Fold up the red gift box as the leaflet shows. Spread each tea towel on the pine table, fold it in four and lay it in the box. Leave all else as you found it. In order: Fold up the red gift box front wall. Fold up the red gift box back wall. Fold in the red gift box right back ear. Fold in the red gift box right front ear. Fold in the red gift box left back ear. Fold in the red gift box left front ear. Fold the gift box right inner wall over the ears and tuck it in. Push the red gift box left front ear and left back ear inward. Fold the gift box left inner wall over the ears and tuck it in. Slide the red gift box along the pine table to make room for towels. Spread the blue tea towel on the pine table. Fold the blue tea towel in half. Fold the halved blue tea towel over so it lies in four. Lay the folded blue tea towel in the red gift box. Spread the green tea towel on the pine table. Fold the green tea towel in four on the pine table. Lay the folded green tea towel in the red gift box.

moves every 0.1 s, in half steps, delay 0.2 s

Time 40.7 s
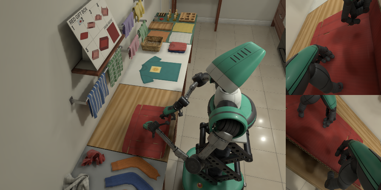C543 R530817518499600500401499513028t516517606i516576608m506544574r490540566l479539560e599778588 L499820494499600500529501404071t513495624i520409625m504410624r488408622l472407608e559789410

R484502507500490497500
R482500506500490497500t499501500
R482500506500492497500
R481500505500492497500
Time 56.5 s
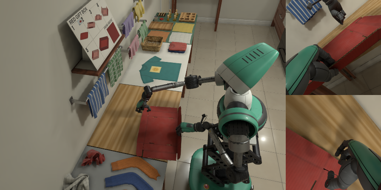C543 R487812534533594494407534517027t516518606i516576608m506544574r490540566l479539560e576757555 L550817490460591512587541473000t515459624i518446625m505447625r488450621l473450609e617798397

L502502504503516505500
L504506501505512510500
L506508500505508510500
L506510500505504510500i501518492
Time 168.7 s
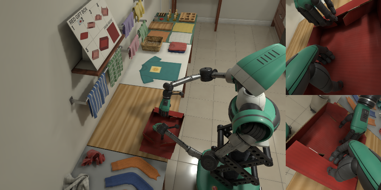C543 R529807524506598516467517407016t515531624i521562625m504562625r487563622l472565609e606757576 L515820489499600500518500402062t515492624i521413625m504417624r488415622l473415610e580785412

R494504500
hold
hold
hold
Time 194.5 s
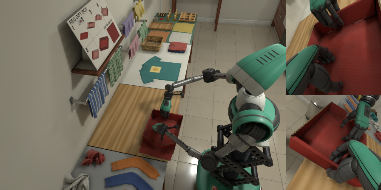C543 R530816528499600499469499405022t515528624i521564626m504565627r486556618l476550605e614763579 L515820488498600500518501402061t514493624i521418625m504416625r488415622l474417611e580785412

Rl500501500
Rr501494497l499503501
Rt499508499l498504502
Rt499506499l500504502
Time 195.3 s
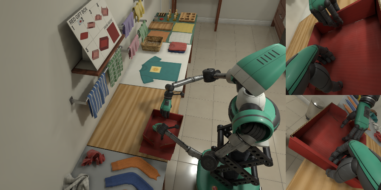C543 R531815528499600499469499405018t515525625i521558626m504558626r487553616l477548603e614763580 L515820488498600500518501402061t513492624i521417625m504415625r488415622l474417611e580785412

Rt501509498i499484492m501485490
Rt500511498i498484491m501485489
Ri497485491m501485489r503492495
hold
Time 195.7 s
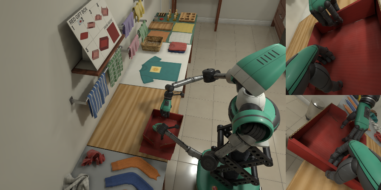C543 R530816527499600499469499405015t516521625i524550623m504550622r487548614l478545601e613763579 L515820488499600500518501402061t514491624i521416625m504414625r488415622l474417611e580785412

hold
hold
R500510516503502497500t500507499i500494497m501493496r501497498
R500510516505502497500t500501500i501500500m499500500r499500500
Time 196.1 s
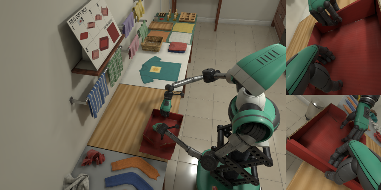C543 R530815527499600499469499405014t516520625i521548621m504549620r488546613l478545601e614763579 L515820489499600500517501402061t514490624i521415625m504414625r488415622l474417611e580785412

R500512516507502495500t500499500i501501500m500501500r500501500l500501500
R500514516510504495500t500498500i500501500m499501500r500502500l500502500
R498516514511504493500t500497500i500501500m500501500r500501500l499503501
R498518514511502493500i500502500m499502500r499503501l499504502
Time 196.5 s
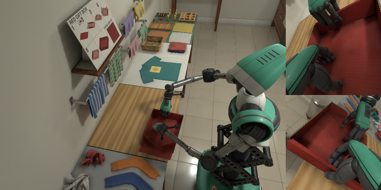C543 R530815527500600503468503405018t516519625i522551622m505552621r487549613l478546601e613762579 L515820489498600500517501402061t514490624i521415625m504414625r488415622l474417611e580785412

R498520514511502493500t500500499i500504500m499503500r499504502l499504502
R498520514511502493500t500502500m499503500r500504502l499503501
R498520512511502493500m500501500
R498520512511502493500
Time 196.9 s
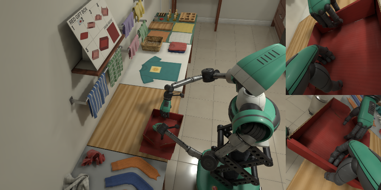C543 R530816528503599510468510406024t516518625i522556622m503557621r486554615l477550603e611761578 L515820489498600500517501402061t514490624i521415625m504414625r488415622l474417611e580785412

R498518512510502495500t500501500
R500516513m501497500r500499499
R500516513504502495500i499498500
Ri499497500m500496500r500498499
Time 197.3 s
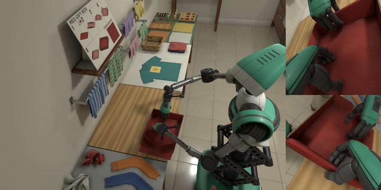C543 R530817528505599515468516407024t516519625i522557622m504558621r487554616l477551603e609760577 L515820489498600500517501402061t514490624i521415625m504414625r488415622l474417611e580785412

R500516513503500497500m500495500
Ri500496500r500498499
Rm500495499r500498499
Rm500495499r500499500
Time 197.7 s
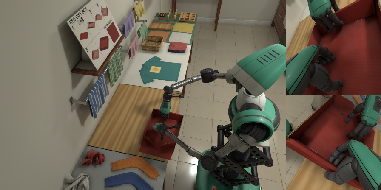C543 R530817528505599516468516407022t516519625i522556623m504557622r486553614l477551603e609760576 L515820489498600500517501402061t514490624i521415625m504414625r488415622l474417611e580785412

Ri500496499
R500516513m501494498
R498518512501502498500i500496498
R499520510
R499520510500502497500
R498518509
R499518507m500496499
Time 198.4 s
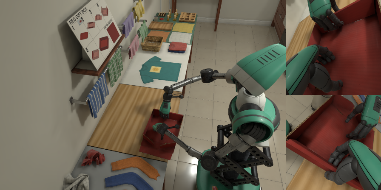C543 R530818527505599515468516407021t516519625i522554622m504555621r486552615l477551603e609761576 L515820489498600500517501402061t514490624i521415625m504414625r488415622l474417611e580785412

Ri500499500
Rt500502500m500498500
R499516510t500503500i500501500
Rm499498500
Rm499499501
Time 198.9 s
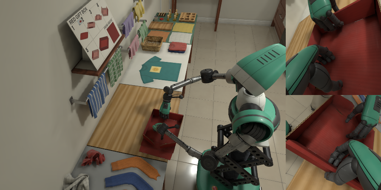C543 R530818527505599515468515407021t516518625i522554621m504554620r486552615l477551603e608761576 L515820489498600500517501402061t514490624i521415625m504414625r488415622l474417611e580785412

Rt501510499
Rt502519499
Rm500497500
Rt501516500m501496499
Rt501514499i499498499m501494498
Ri499497499
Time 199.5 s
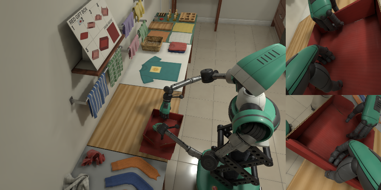C543 R530818527505599514468515407020t516521626i522556622m503557622r486553615l477551603e609761576 L515820489498600500517501402061t514490624i521415625m504414625r488415622l474417611e580785412

Rm501493497 L501534496
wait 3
R499514504
R498512506500500497500
R499508507
R499506507500502497500
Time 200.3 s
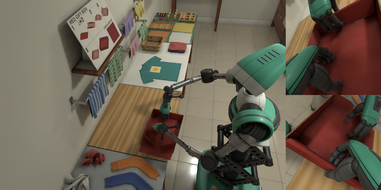C543 R530818527505599514468514406020t516521627i522556622m504557622r486553615l477551603e609761576 L515820489498600500518501402061t514491624i521416625m504414625r488415622l474417611e580785412

R501504508
R499502510498502499500
R501502511
R501502511498502499500
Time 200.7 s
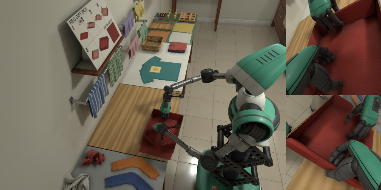C543 R530818528504599512468513406019t516523627i522557623m504558623r486555616l477551603e610761577 L515820489499600500517501402061t514491624i521416625m504414625r488415622l474417611e580785412

R500502513498502499500
R501502514
R501502517500502500500
R501502517497502500500t501509498m501490495
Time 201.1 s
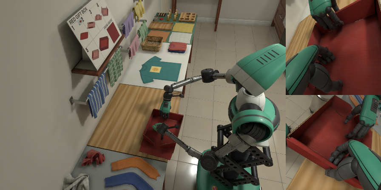C543 R530817528504599510468511406019t516525627i522558623m504559623r486556616l477551603e611761578 L515820489499600500517501402061t514491624i521415625m504414625r488415622l474417611e580785412

R502502520t501508499i499493498r501495498
R502502520498502499500i499493497
R502502520 L501534493
R500504521500502500500
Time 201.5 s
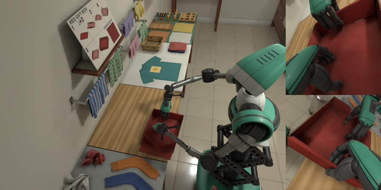C543 R531817529503600507468508406019t516526626i522560624m504560624r485557617l477551603e612762579 L515820489499600500517501401060t514490624i522415625m505414625r488415622l474417611e580785412

R499504520500502500500
R500504518
hold
hold
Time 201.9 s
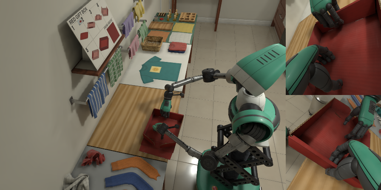C543 R531817530502600506468507405018t517527627i522560623m505560624r485557617l477551603e613762579 L515820489499600500517501402059t515488624i521414625m505413625r488415622l474417611e580785412

hold
Rt500526492i499499500m500499500r502506504l496510506
R499504517498504499500t503541482i499491497m500495498r503504503
Rt505551472i499482493m500490496r502501502
R497504510498502499500t505546475i499478491m500485494r501495499
Rt505544476
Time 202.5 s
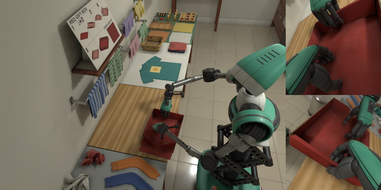C543 R532817531502600505467505406016t516534625i522564625m505565625r487562620l473561609e614762580 L515820489498600500517500402059t515489624i521415625m504414625r488415622l474417611e580785412

R496504507498502499500
Rr501493498
hold
hold
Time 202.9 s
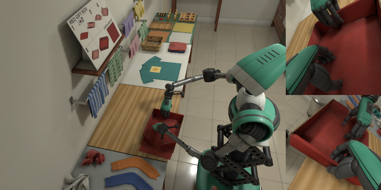C543 R532817531501600503467503405016t516534625i522564625m504565625r487562621l473561609e614763580 L515820489499600500517500402059t515489624i521415625m504414625r488415622l474417611e580785412

hold
hold
hold
hold
Rt506543477r501493497
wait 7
R496502507500502500500
R496502507497502500500
R496502507493502502500
R496500507490502502500
